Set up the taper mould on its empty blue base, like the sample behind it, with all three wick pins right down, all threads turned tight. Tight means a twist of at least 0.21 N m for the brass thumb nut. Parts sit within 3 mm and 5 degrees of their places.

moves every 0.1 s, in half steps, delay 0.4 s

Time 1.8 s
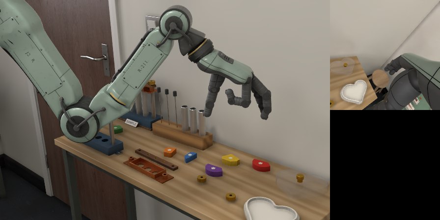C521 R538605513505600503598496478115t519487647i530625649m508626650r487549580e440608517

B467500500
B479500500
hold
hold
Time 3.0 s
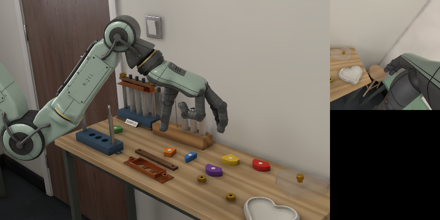C521 R514605500511599504598490481107t520492649i530617650m508621650r487549580e414611505

R503522598500482472500t500511500i501489500m500489500
R505524599500482472500t500511500i501489500m500489500
R506526600500482475500t500510500i500489500m500489500
R509526600502482484500t500510500i500489500m500489500
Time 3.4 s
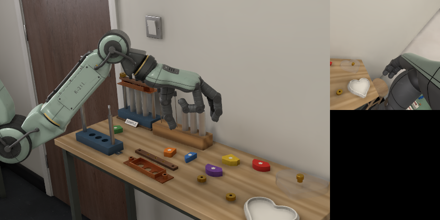C521 R516610522528596503596472494081t520505649i530603650m508607650r487549580e400616510

R512524601500484494500t500509500i500495500m500489500
R515524598500484497500t500509500i500495500m500495500
R515524598501482499500t500504500i500497500m500495500
R513524599500482500500t500503500m500497500
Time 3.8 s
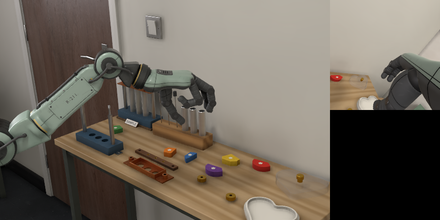C521 R518616547546589509588454508051t520520649i531588650m508591650r487549580e392618513

R513524599500484500500t500500499m500499500
R513522599500484503500t500506499i500496499m500497499r500500499
R513522599499484504500t500501500i500499500m500499500r500499500
R515522601494482508500i500499500
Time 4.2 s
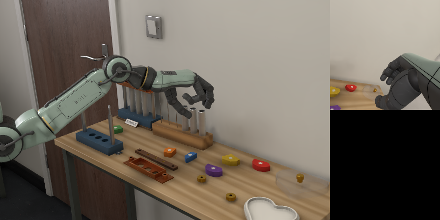C521 R521620567545588513586453518038t520527649i531583650m508584650r487549580e397616518

R515520601493482513500t500505499i499498499m500497499r500500499
R515518601493482515500t500501500i500501500m501500500r500501500
R515520601493482515500m500501500
R513518602491484514500m500502501r500500501
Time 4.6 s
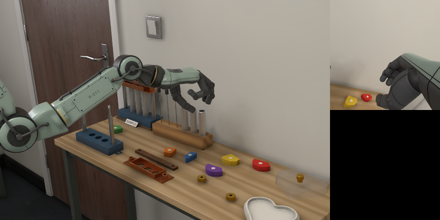C521 R523626590541590516585456530032t520530648i531581650m508582650r487548579e406612527

R513518599491484514500
R512516592493484513500
R511516582493486513500
R511524565494488511500
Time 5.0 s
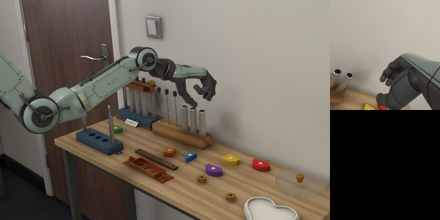C521 R526631612529595515584467544031t520531648i531582650m508582650r487549579e418603540

R508536551499492507500
R505540528500496503500
R503536509
R503522500500500500500
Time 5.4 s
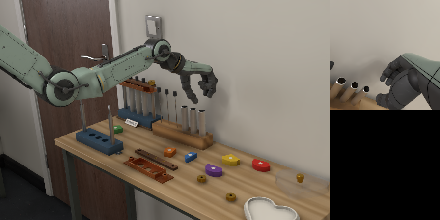C521 R528636632518598511581479555032t520531648i531582650m508583650r487548580e429589553

R501508499
hold
hold
R499508496499492504500
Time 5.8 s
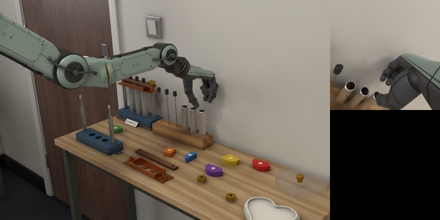C521 R528644638515598511580481557032t520531648i531582650m508583650r487548580e432584556

R497518491496484507500
R499530490496486504500
R499538493497492503500
R497534497499496501500
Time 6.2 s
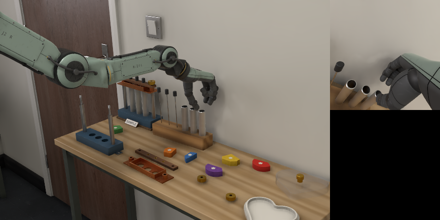C521 R528645637514598511578483559032t520531648i531582650m508583650r487548580e433584556

R499522501
hold
R500502500
hold
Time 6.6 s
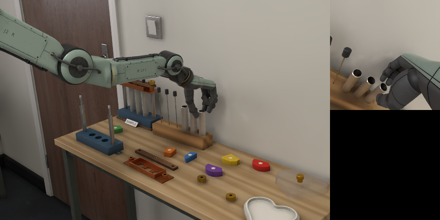C521 R528652636511599509574486566032t520531648i531582650m508583650r487548580e436581556

Rt500501500i500499500m500498500
Rt500504500i500495500m500495500
Rm500495500
Rt500504500i500495500m500495500
Rt500503500i500495500m500495500
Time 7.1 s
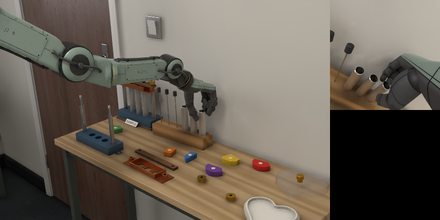C521 R528654636511599509574486566032t520531648i531582650m508582650r487548580e436580556

Rt500503500i500495500m500495500
Rt500503500i500495500m500494500
Rt500499500i500499500m500494500
Rt500504499i499498499m500498499
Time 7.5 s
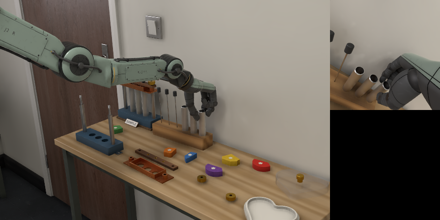C521 R527654636511599509574486566023t520535648i531577650m508577650r487548580e436580556

Rt501512497i499495498m500496497r500500497
Rt501518495i499493497m500495496r500500496
Rt501513496i499494498m500495497
Rt501513496i499493498m500494497r500500496
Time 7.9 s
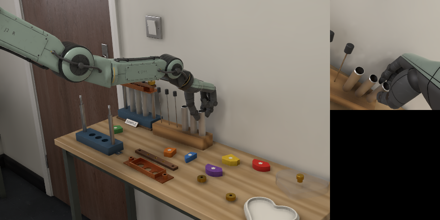C521 R528654636511599509574486566018t520535649i531573650m508571651r487548580e436580556

hold
Rr500500497
Rt502514496m499493497r500501497
Rr500501497
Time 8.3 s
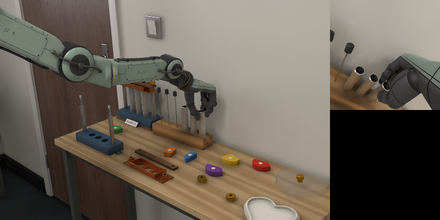C521 R527654636511599509574486566016t519537648i531572649m508572650r487548576e436580556

R500496500t502515496i498492498r500501497
R500482500r500501497
R499464499
R497442497t502516496m500492497r499501498
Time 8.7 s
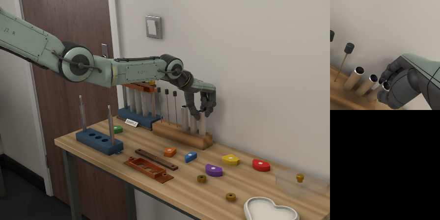C521 R527654636511599509574486566015t520537648i531572650m508572649r487549572e436580556

R494428494t502517495i499491497r499502499
R486438486504500496500t502518495
R476452479507498493500
R469462474509498492500i498491497
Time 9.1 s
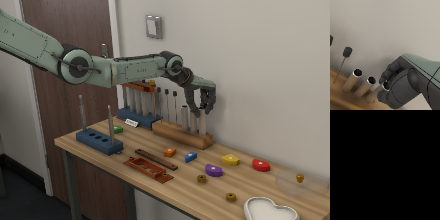C521 R527648636511599509574486566015t520538648i531572650m508572649r487550569e434583555

R465468470511500489500
R459478464514500486500
R452482463514498483500
R432482471514498483500
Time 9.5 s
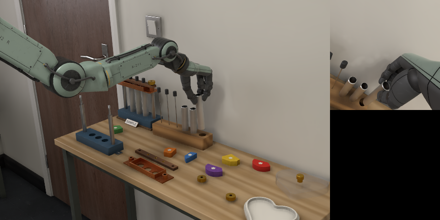C521 R524635632515598513573480565015t520538648i531572650m508572650r486552568e427593549

R412482482516498485500
R402490503511498489500
R402496526506498494500
R405500540503498497500
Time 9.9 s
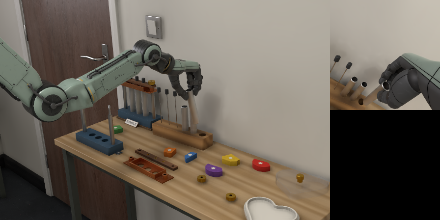C521 R514630625526594523569465563015t520538648i531572650m508572650r486552568e412607537

R406504544503498497500
R406504542503498497500
R405504537503498497500
R404508533497498503500
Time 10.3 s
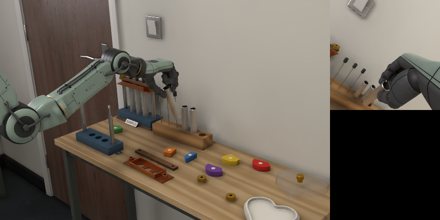C521 R493627628533589530566455561015t520538648i531572650m508572650r486552568e397614531

R405514529490498510500
R408518520484498518500
R409524516480498522500
R415524511479498524500
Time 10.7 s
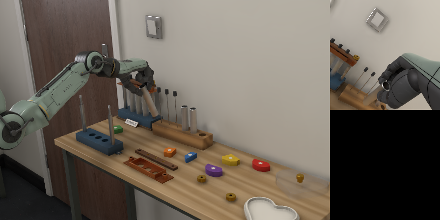C521 R472628637534588532564453561015t520538648i531572650m508572650r486552568e387616530

R424526508479498524500
R441534505483498520500
R460542502487498513500
R479542501
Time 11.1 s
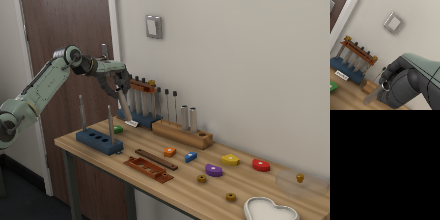C521 R450633641522595521569470566015t520538648i531572650m508572650r486552568e384616533

R494534500
R500518500
R500506500
hold
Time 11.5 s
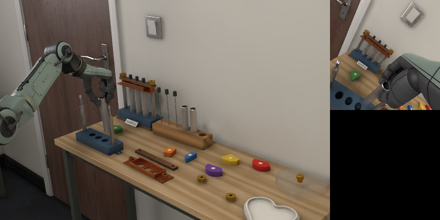C521 R438641641511599509571486569015t520538648i531572650m508572650r486552568e383615535

hold
R494504503
R490510504
R491514503
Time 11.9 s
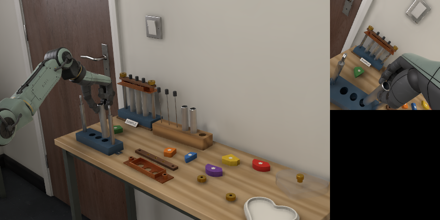C521 R438645641510599509571486569015t520538648i531572650m508572650r486552568e383615535

R497514500
R500514500
R501512499
R500508500
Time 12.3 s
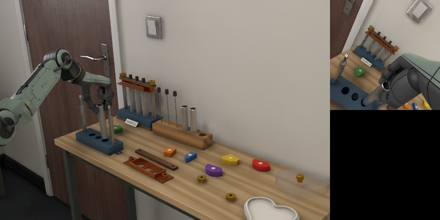C521 R436646642510599510571486569015t520538648i531572650m508572650r486552568e382616534

R500502500
hold
hold
R506506500500500506500
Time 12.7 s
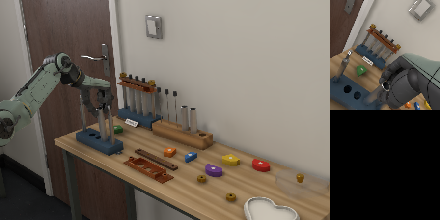C521 R436649642510599509571486570015t520538648i531572650m508572650r486552568e382616534

R511510500498500510500t502514496i499493498m499494498
R508506500t501505499i500498499m500498499
R504500501500500503500t500499500i500501500m500501500
R500500500
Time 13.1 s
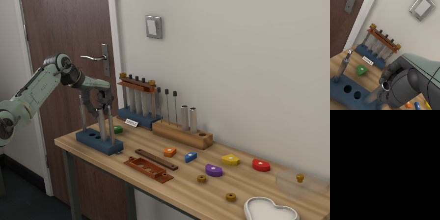C521 R437650642509599509571487569015t520538648i531572650m508572650r486552568e383616534

Rt500499500i500501500m500501500
Ri500501500m500501500
Rt500498500i500503500m500503500
Rt500493500i500507500m500508500r500498503
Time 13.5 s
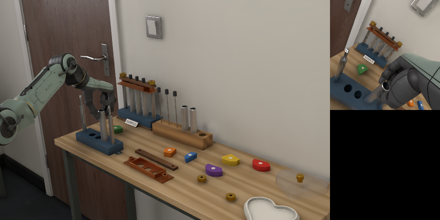C521 R438651642505599509571490570018t520536649i531574650m508573650r486552568e384615535

Ri500507500r501497507
Rt500496500r501497508
Rr500498508
Rt500501500r500499506
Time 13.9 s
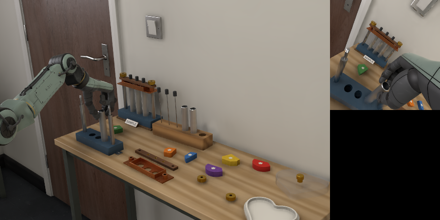C521 R438651642505599509571490570024t519533649i531577650m508577650r486552568e384615535

R500498500
R501484499i499500500r500500503
R503464500r500500503
R511442500r500500501
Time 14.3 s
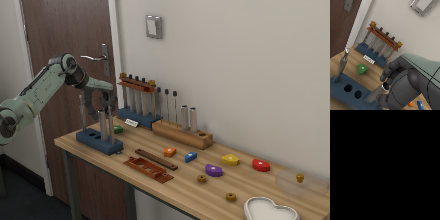C521 R438651642505599509571490570033t519529649i531582650m508582650r486548578e384615535

R524432499501500499500r500500499
R542436498509500492500
R564448496516502485500
R581460494517502480500
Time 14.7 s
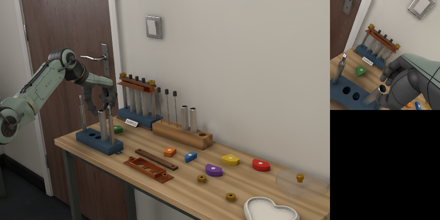C521 R439643642505599509571490569033t519530649i530582650m508582650r487548581e385615537

R592470494519502479500
R598478494517502480500
R598488494514502483500
R600498497510504487500
